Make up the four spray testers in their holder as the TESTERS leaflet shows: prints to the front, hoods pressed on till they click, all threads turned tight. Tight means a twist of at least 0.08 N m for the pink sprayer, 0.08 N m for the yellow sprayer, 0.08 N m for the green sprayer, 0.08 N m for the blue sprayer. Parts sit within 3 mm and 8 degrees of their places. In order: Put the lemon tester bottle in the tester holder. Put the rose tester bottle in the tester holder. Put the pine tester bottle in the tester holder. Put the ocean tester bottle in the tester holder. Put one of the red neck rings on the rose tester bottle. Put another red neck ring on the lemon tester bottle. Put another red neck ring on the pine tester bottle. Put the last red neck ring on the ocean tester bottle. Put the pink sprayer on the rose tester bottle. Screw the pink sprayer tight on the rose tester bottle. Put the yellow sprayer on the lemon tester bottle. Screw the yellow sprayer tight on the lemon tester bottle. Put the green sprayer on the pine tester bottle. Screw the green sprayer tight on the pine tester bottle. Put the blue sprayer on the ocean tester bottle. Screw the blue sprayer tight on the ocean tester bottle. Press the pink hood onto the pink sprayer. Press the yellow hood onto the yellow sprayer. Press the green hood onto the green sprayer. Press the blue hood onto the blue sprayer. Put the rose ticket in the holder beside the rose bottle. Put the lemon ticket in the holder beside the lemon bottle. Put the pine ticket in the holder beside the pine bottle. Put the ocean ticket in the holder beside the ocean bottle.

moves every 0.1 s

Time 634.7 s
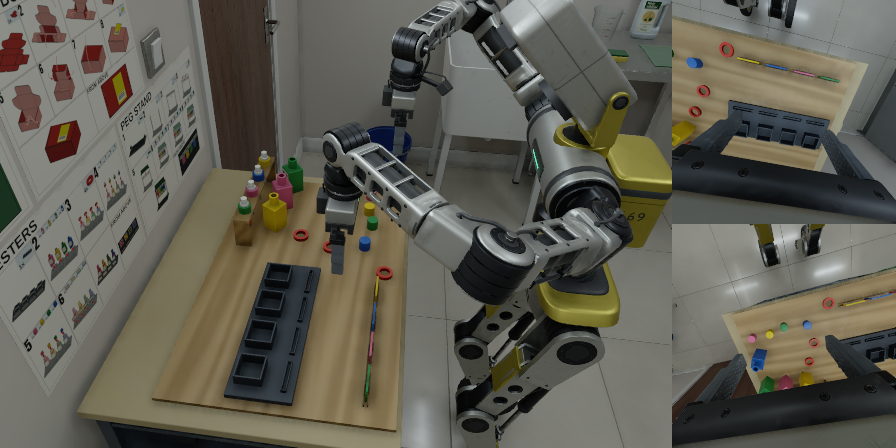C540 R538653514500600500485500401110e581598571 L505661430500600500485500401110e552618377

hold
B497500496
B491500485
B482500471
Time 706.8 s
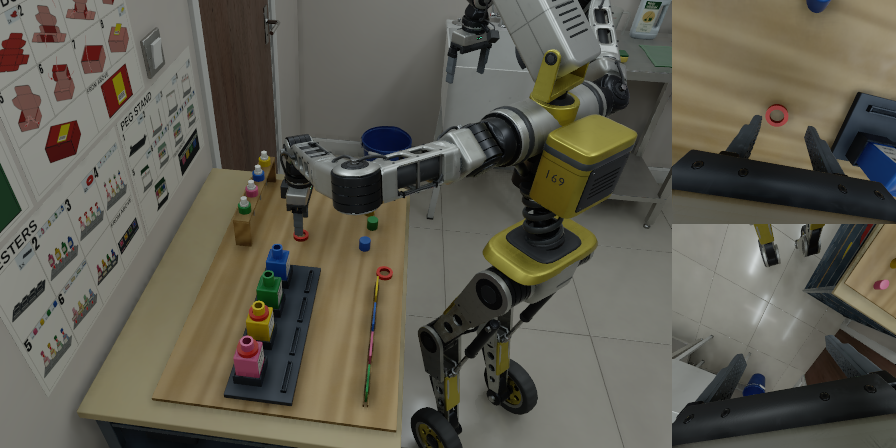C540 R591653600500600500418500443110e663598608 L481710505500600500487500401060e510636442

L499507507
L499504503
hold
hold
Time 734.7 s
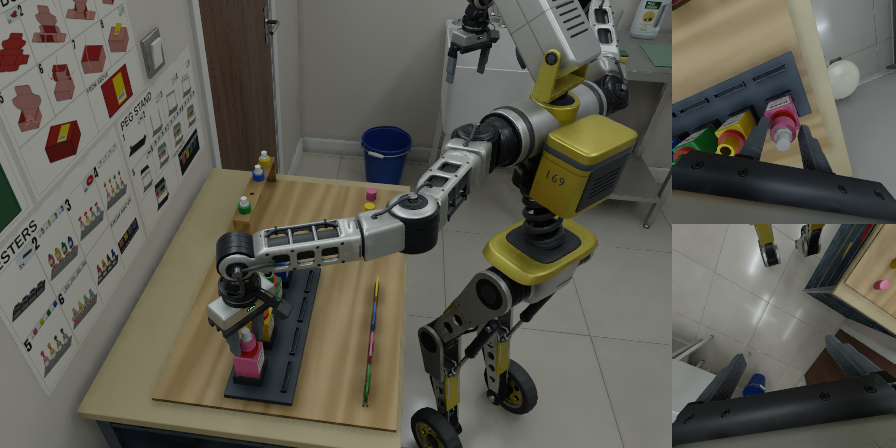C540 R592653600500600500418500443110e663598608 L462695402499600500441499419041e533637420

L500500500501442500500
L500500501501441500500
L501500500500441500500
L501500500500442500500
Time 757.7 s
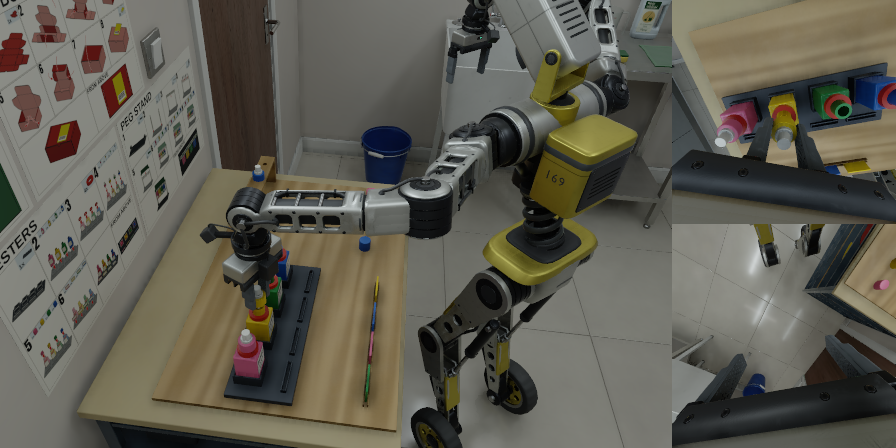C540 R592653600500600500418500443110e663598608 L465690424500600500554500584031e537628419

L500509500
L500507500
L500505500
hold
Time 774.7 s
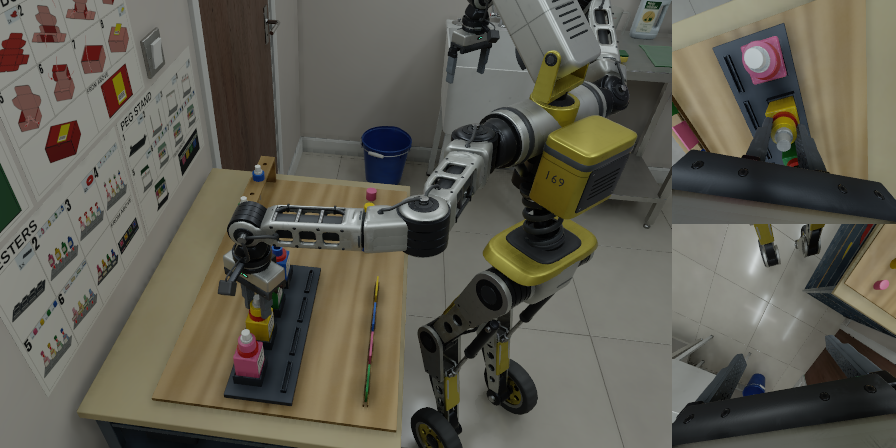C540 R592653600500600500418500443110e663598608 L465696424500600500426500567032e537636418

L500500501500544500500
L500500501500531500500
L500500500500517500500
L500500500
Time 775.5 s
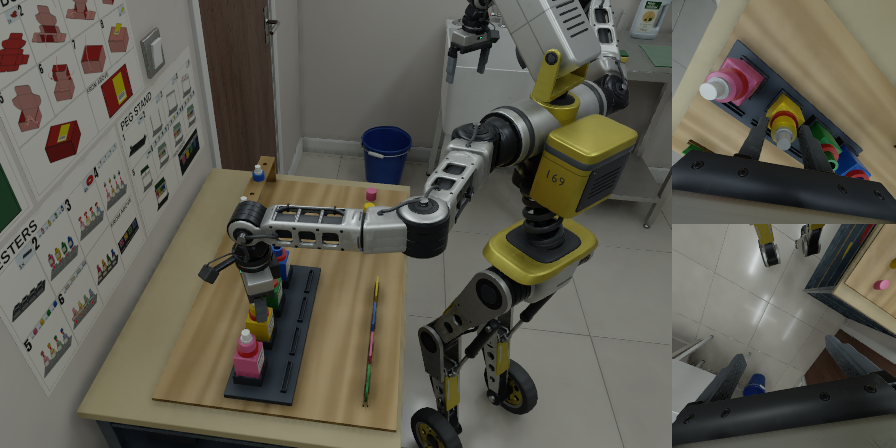C540 R592653600500600500418500443110e663597608 L465696424500600500466500594052e537637418

hold
hold
L500492500
L500477500
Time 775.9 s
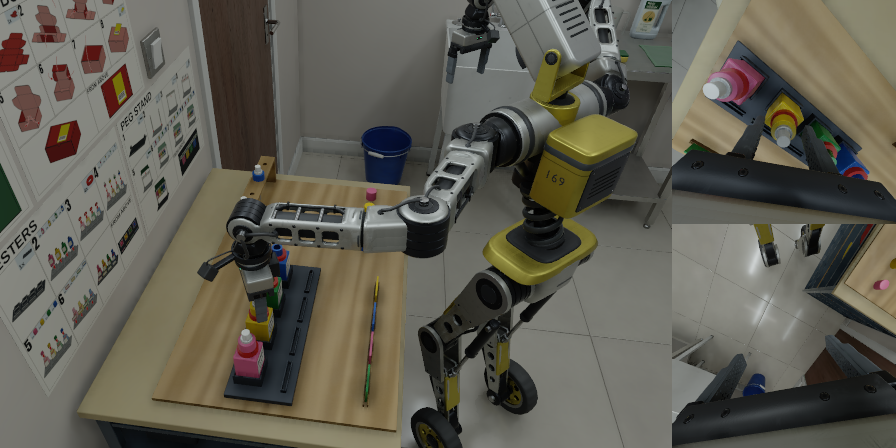C540 R591653600500600500418500443110e663597608 L465694424500600500466500594052e537636418

L499465506500493500500
L496460516500479500500
L493466529500467500500
L490478540500458500500e484499509
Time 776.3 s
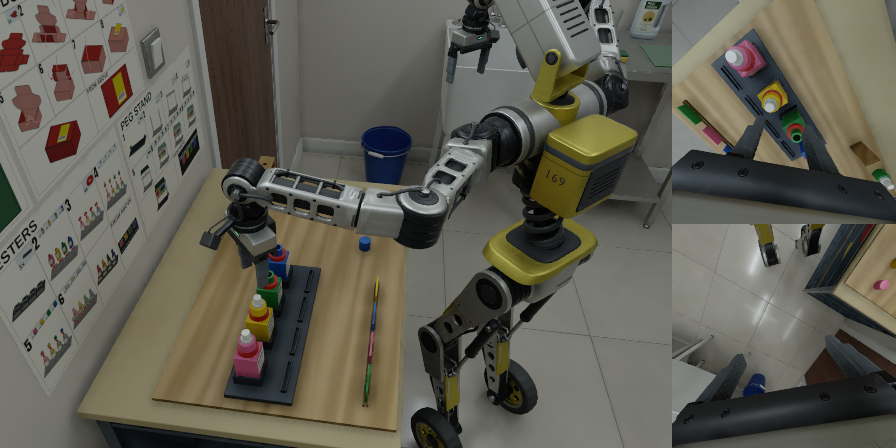C540 R592653600500600500418500443110e663597608 L463678433500600500435500576052e534633419

L488489546500454500500e479502512
L488495547500452500500e479503513
L489499547500452500503
L488501548500452500500
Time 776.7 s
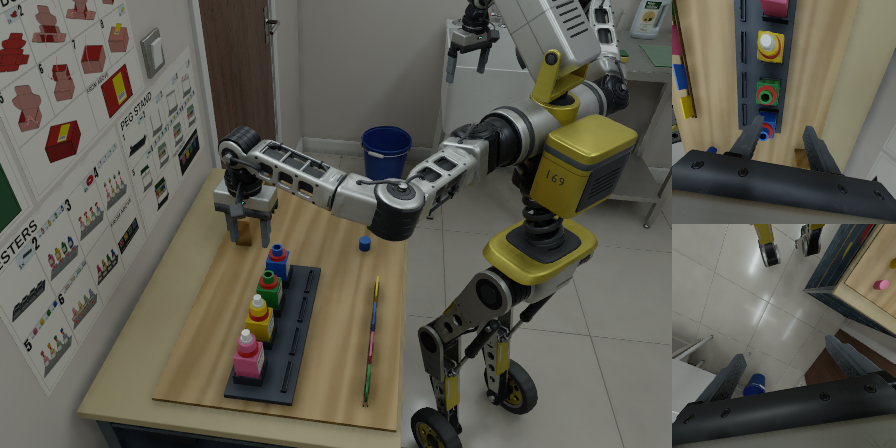C540 R592653600500600500418500443110e663597608 L459676454500600500401500515055e526634425

L488504548501452500500
L488505548501452500500
L488506548500452500500
L488508548500451500500
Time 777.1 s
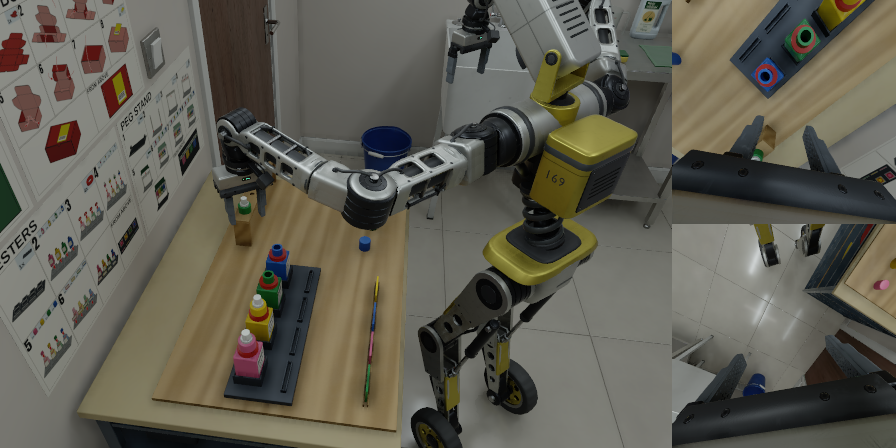C540 R592653600500600500418500443110e663598608 L454679475500600500416500446055e515636435

L488509548500451500500
L488510547500452500500
L488511546500455500500
L488513546500461500500
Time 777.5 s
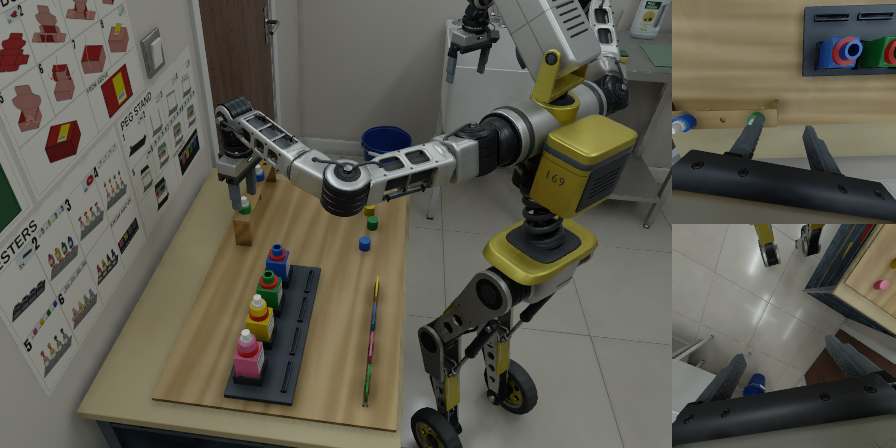C540 R592653600500600500418500443110e663598608 L450683496501600500469500405055e505641449

L490513540501472501500
L493511529501487501500
L496507517
L498505509
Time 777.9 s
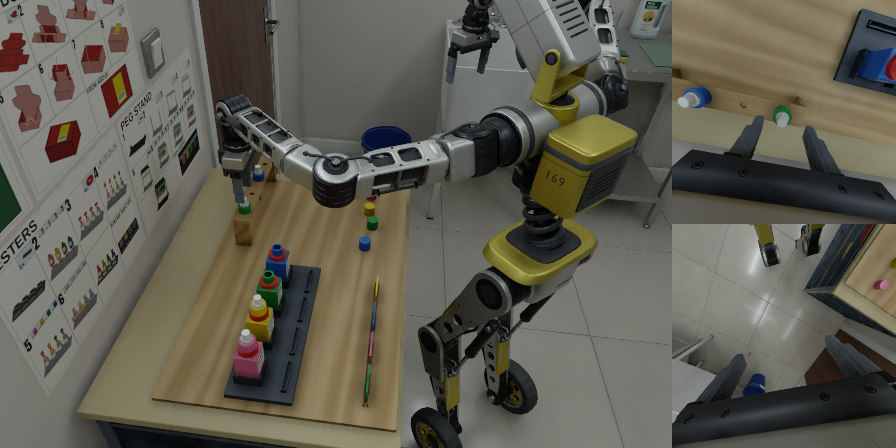C540 R592653600500600500418500443110e663598608 L447688507500600500487500401055e501644460

L499503504
hold
hold
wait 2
L499515499
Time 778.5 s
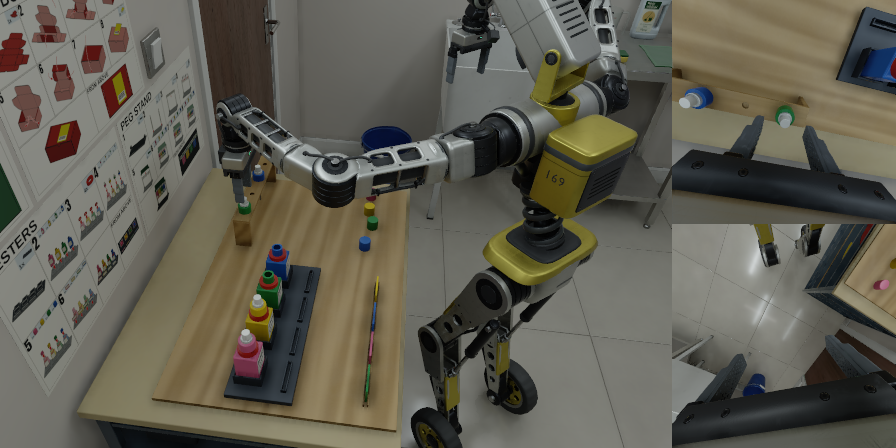C540 R592653600500600500418500443110e663598608 L447689508500600501487501401055e501644460

L499528498e500501497
L499530498
L499522499
L501513500
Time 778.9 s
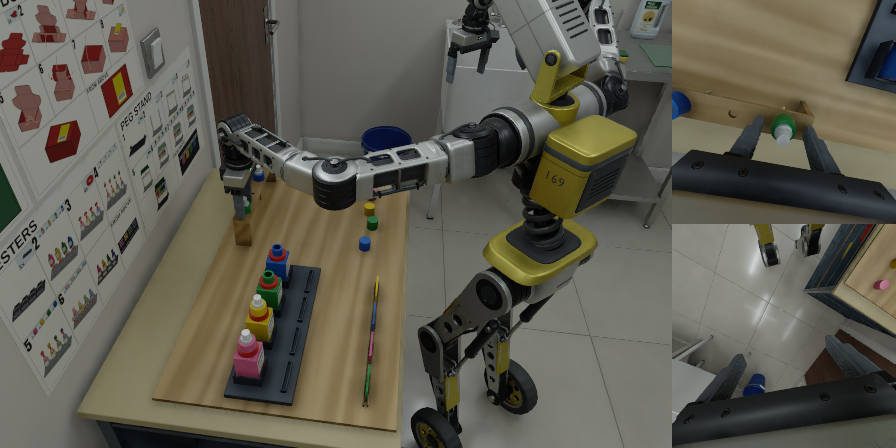C540 R592653600500600500418500443110e663598608 L447700507500600500487500401055e501645460

hold
hold
L500500500500500500469
hold
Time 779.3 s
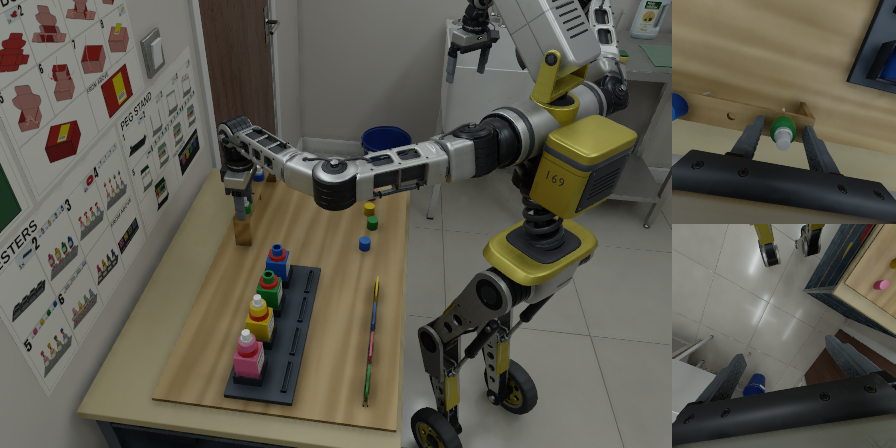C540 R592653600500600500418500443110e663598608 L447701507500600500487500401038e501645459

hold
hold
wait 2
L499483500500500500490
L499464500
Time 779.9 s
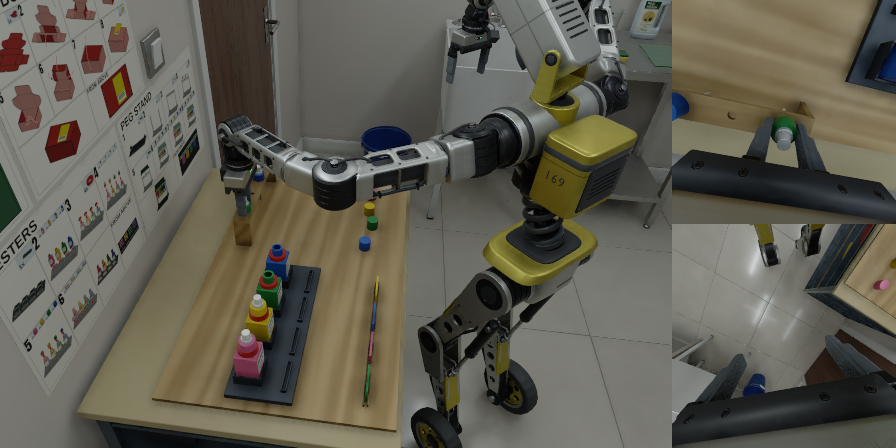C540 R591653600500600500418500443110e663598608 L447698507500600500487500401031e501645460

L500449500
L501443499499498500500
L504450490499488500500
L508463478500477500500
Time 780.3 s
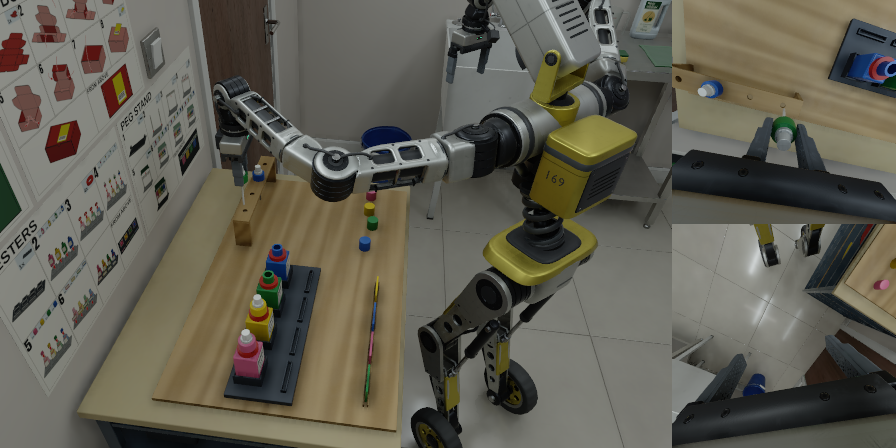C540 R592653601500600500418500443110e663598608 L447676506500600500494500400031e500641461

L512479468500464500500
L514492463500455499500
L514498462500451499500
L514500462500450500500
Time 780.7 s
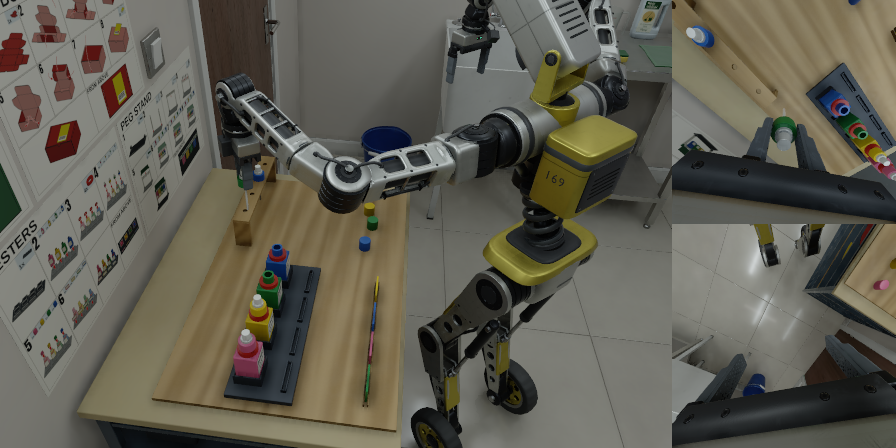C540 R591653600500600500418500443110e663598608 L452670490500600500554500416031e506639448

L514500462500450500500
L514501462500450500500
L514501461500450500500
L514501461500450500500e524498474
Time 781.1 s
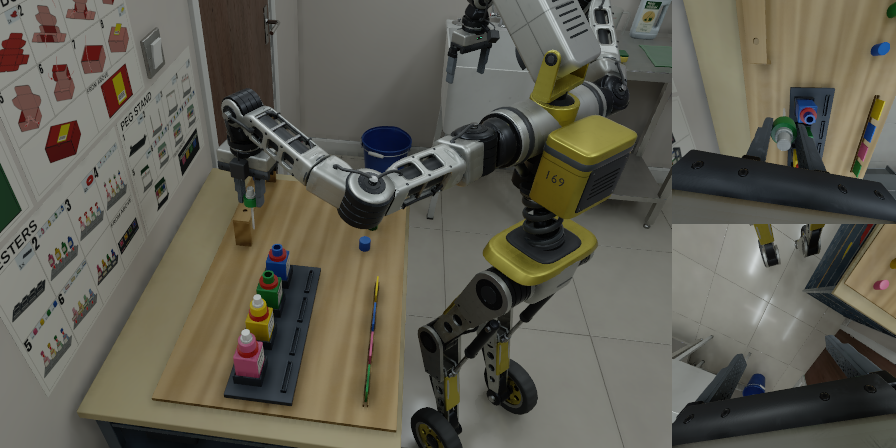C540 R592653600500600500418500443110e663598608 L458670473500600500597500476031e515636435

L515502461500450500500
L515503462500450500500
L514503462500453499500e528485480
L513503464500459500500e527481483
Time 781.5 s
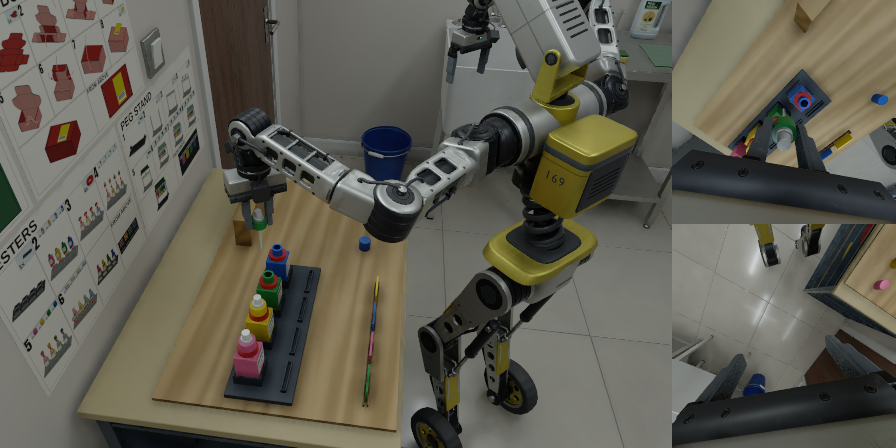C540 R592653600500600500418500443110e663598608 L464671456500600500588500547031e526634425

L511502469500475500500
L509502475500491500500
L505503485
L502505495
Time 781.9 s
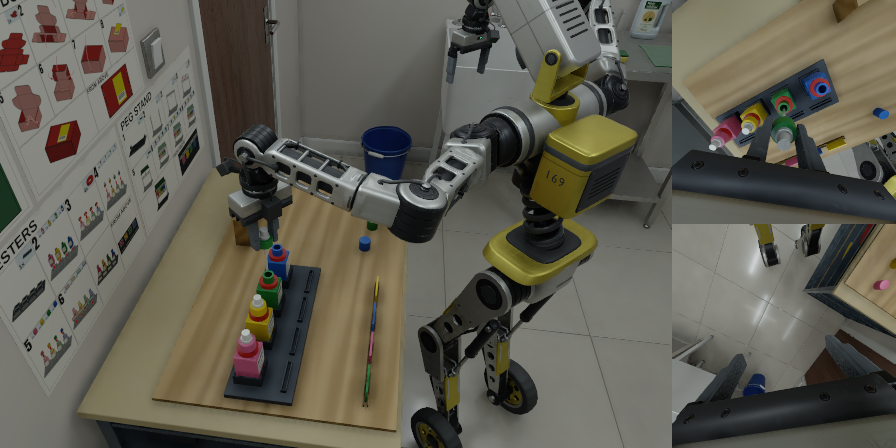C540 R592653600500600500418500443110e663598608 L467672445500600500575500566031e534630420

hold
hold
hold
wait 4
L500511500
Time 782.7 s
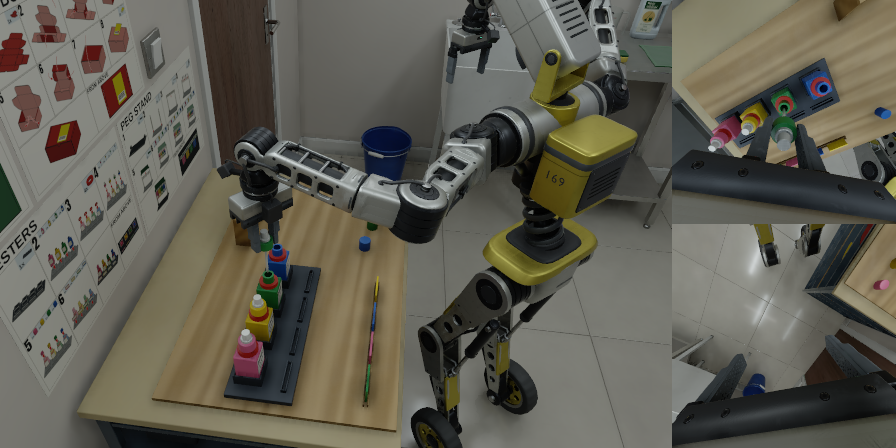C540 R592653600500600500418500443110e663598608 L467673445500600500575500566031e534630420

L500522500
L500525500
L501523499
L501517499
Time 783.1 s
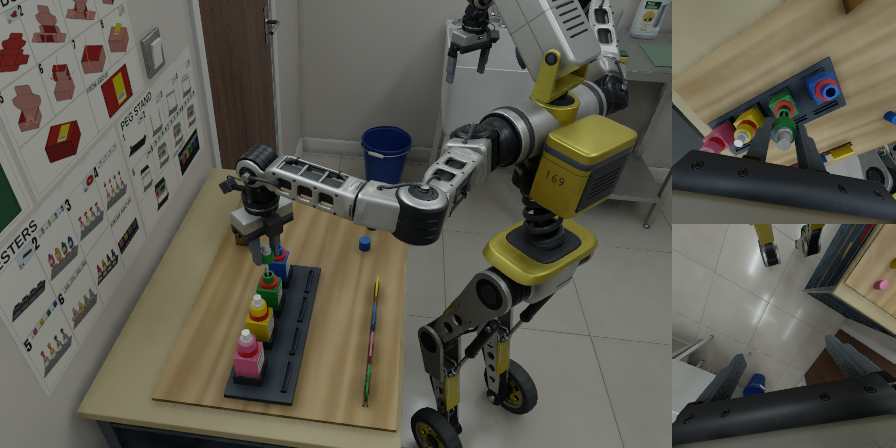C540 R592653600500600500418500443110e663598608 L467683445500600500575500566031e535631419

L500509500
hold
L500501500
L500500500
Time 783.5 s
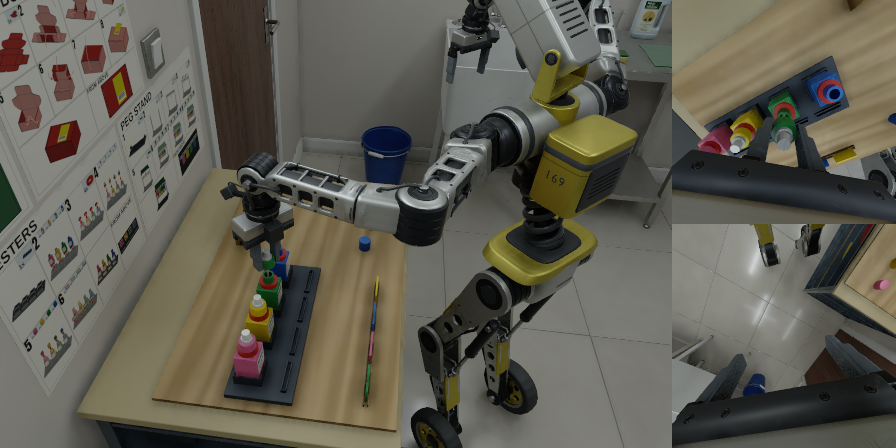C540 R592653600500600500418500443110e663598608 L467686445500600500575500566031e535632419

hold
hold
L500504500
L500508500
L500511500
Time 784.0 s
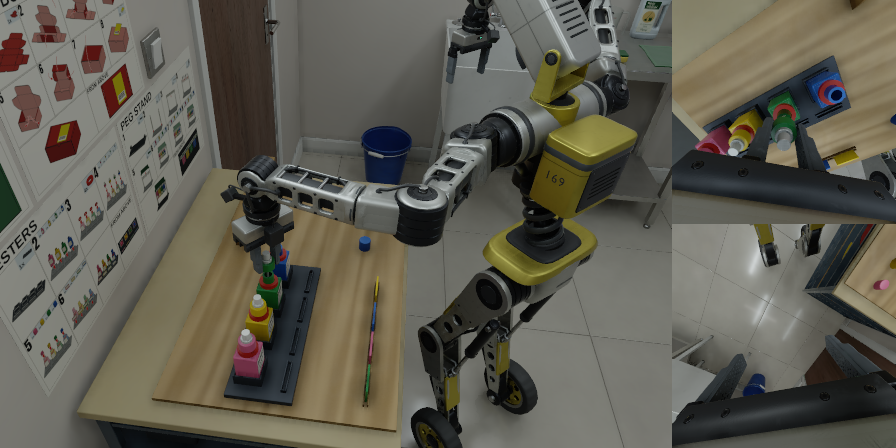C540 R592653600500600500418500443110e663598608 L467688445500600500575500566031e535632419

L500512500
L500511500
L500509500
L500507500
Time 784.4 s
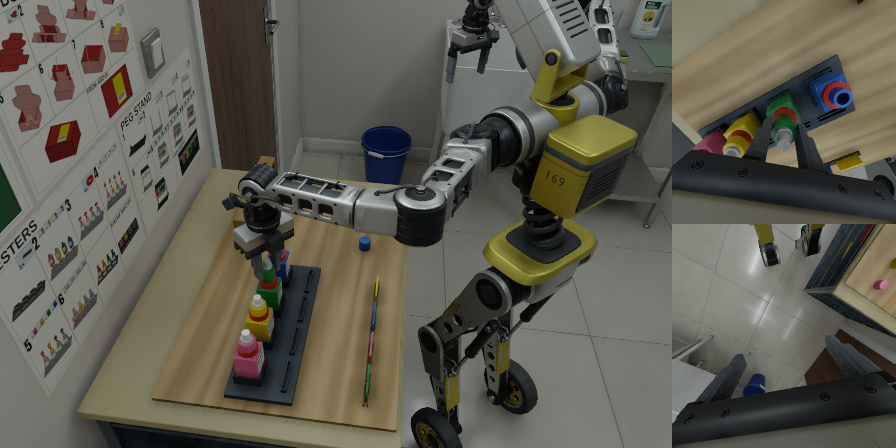C540 R592653600500600500418500443110e663598608 L467692445500600500575500566031e535632419

L500505500
hold
hold
L500500500
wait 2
L500503500
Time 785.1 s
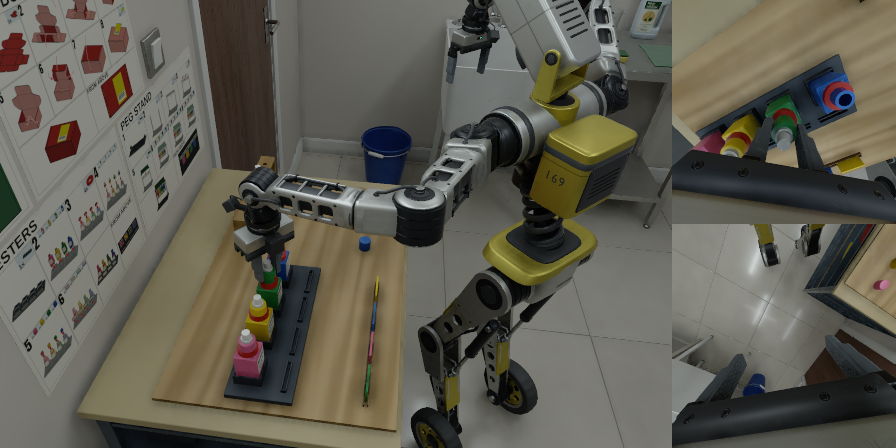C540 R592653600500600500418500443110e663598608 L467694445500600500575500566031e535632419

L500505500500502500500
L500504500500513500500
L500501500500527500500
L500501500500542500500e501504499
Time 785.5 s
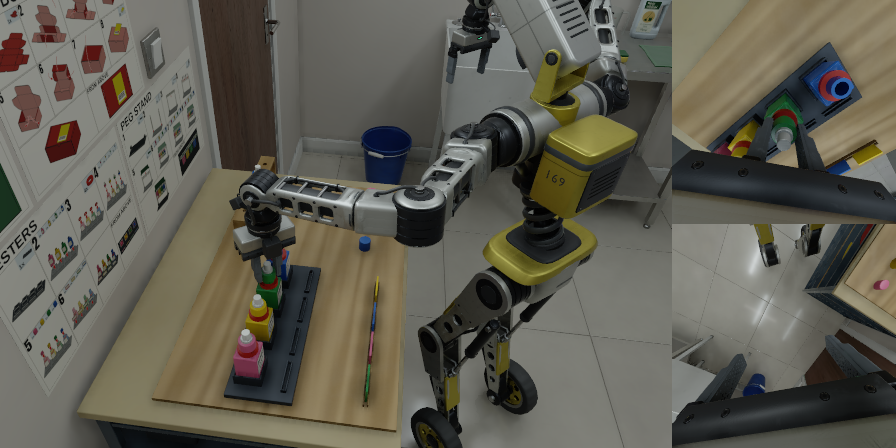C540 R592653600500600500418500443110e663598608 L468695445500600500591500542031e534632419

L500501500500552500500
L501501500500556500500
L501501500500557500500
L500501500500557500500e499504500
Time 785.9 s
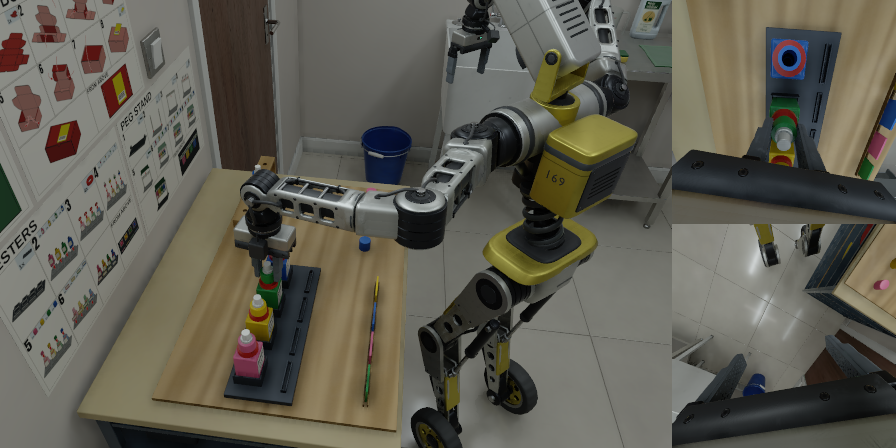C540 R592653600500600500418500443110e663597608 L468695445499600500592501461031e535633419

L500501500500557499500
L500501500500557500500
L500501500500557500500
L500501500500557500500e499504500
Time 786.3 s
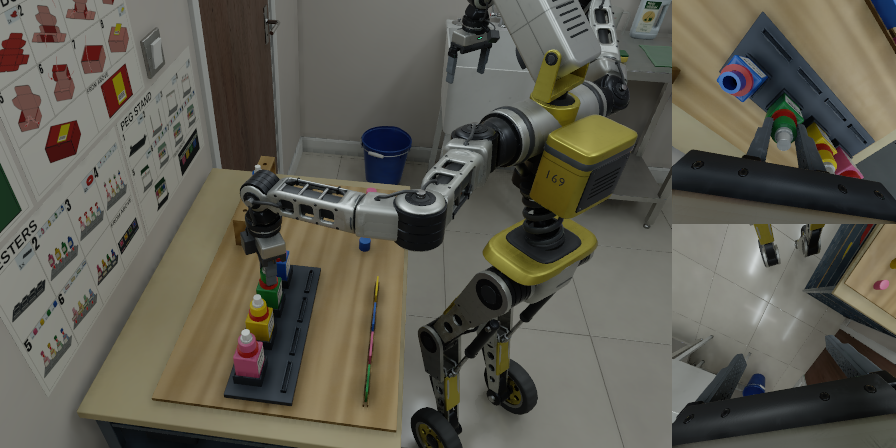C540 R592653600500600500418500443110e663598608 L468695445500600500531500405031e535634419

L500501500500557500500
L500501500500557500500
L500501500500558500500
L500501500500558500500e499505500
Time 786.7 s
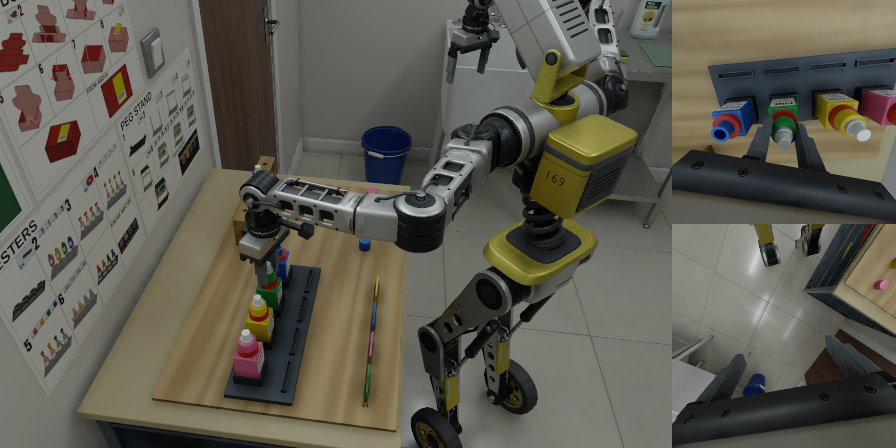C540 R592653600500600500418500443110e663598608 L468695445500600500447500415031e535635419

L500501500500557500500
L500501500500557500500
L500501500500557500500
L500501500500557500500
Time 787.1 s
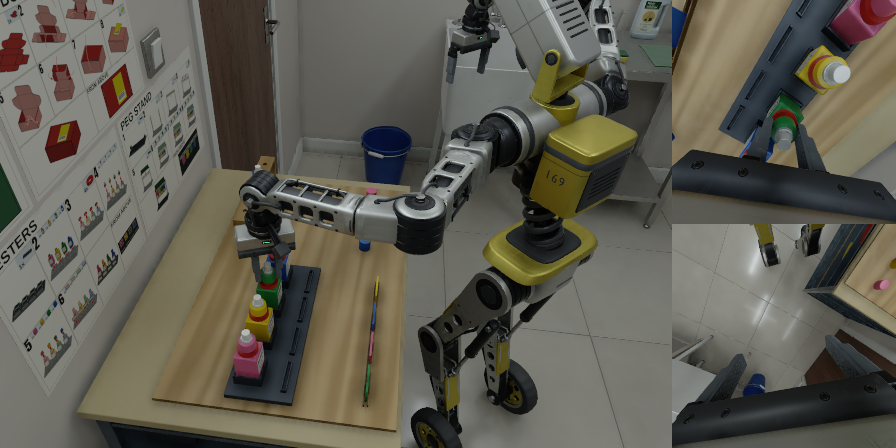C540 R592653600500600500418500443110e663598608 L468695445500600500401500484031e535636419

L500501500500557500500e499504500
L500501500500557500500
L499501500500557500500
L500501500500557500500
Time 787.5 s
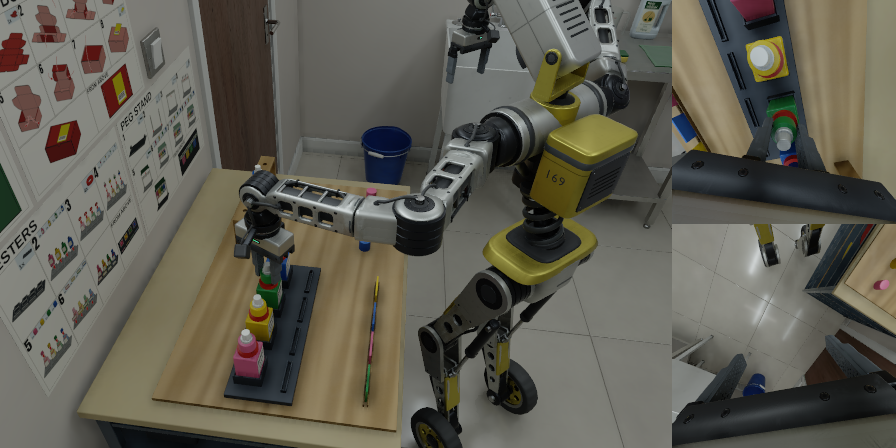C540 R592653600500600500418500443110e663597608 L468695445500600500423500564031e535636419

L500501500500557500500e500502500
L500501500500557500500
L500501500500555500500
L500501500500544500500
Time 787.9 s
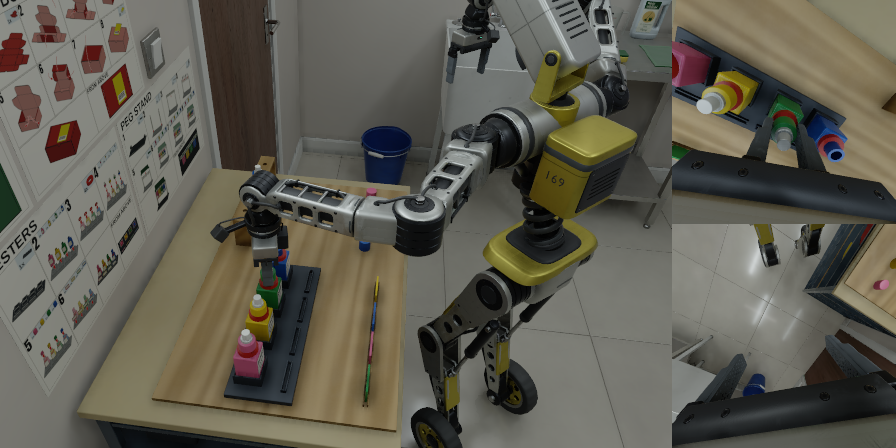C540 R592653600500600500418500443110e663598608 L468695445500600500495500600031e535637419

L500501500500531500510
L500501500500516499500
hold
hold
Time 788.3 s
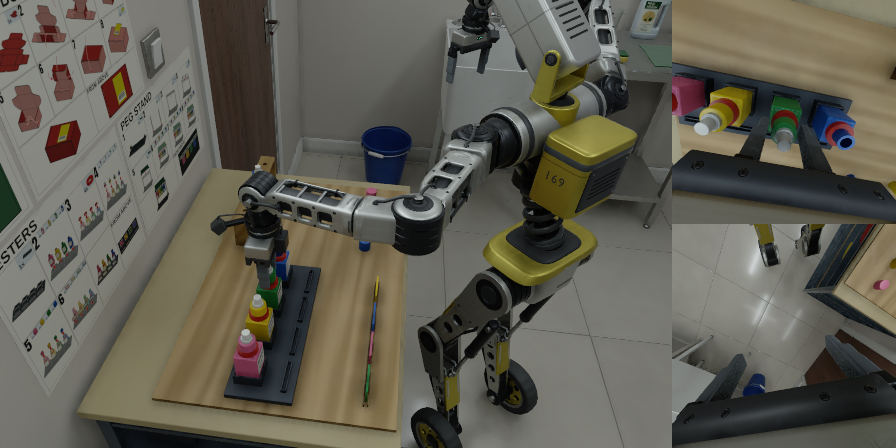C540 R592653600500600500418500443110e663598608 L468695445501600500515500599041e534636419

hold
hold
L500500500500487501500e501504499
L500500500500471501500
L500500500500457500500
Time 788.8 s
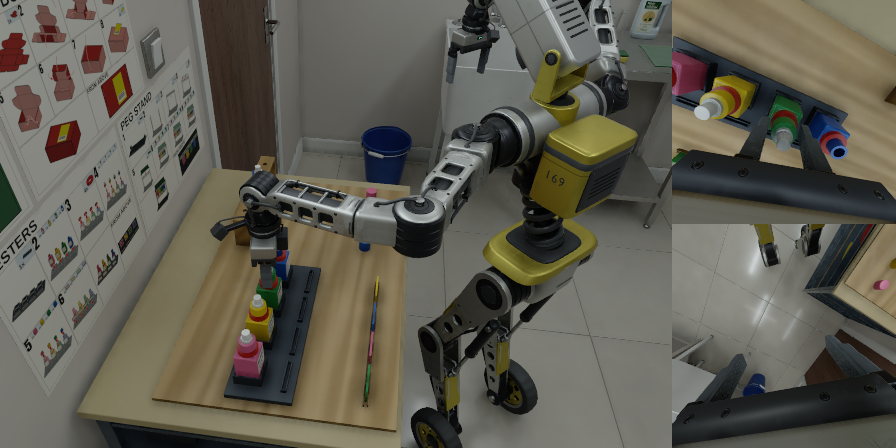C540 R592653600500600500418500443110e663598608 L468695445500600500486500599041e535637419

L500500500500447499500
L500500500500443500500
L500500500500442500500e502501499
L500500500500441500500
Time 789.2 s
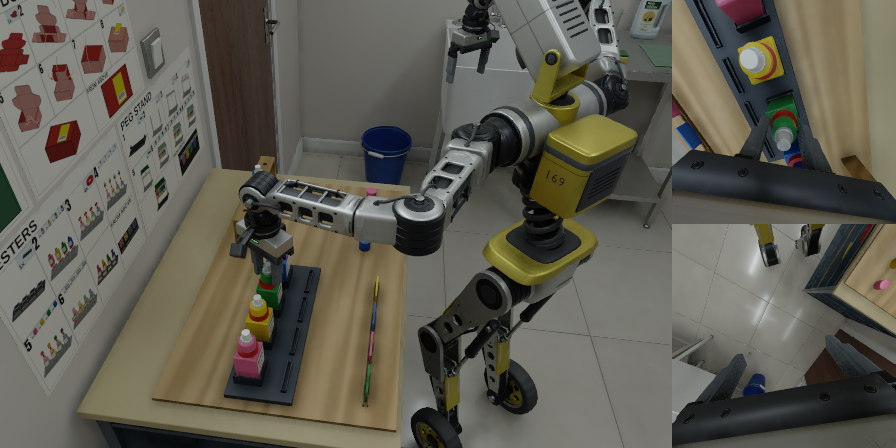C540 R592653600500600500418500443110e663598608 L468695445500600501416500554041e535636419

L500500500500441500500
L500500500500442500500
L500500500500442500500e502502499
L500500500500441500500
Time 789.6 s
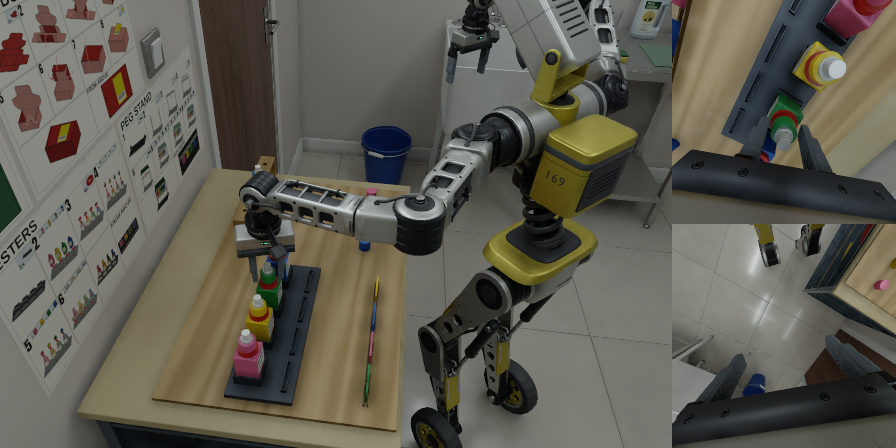C540 R592653600500600500418500443110e663597608 L468695445500600501405500470041e535636419

L500500500500441500500
L500500500500441500500
L501500500500442500500
L500500500500442500500e500500500
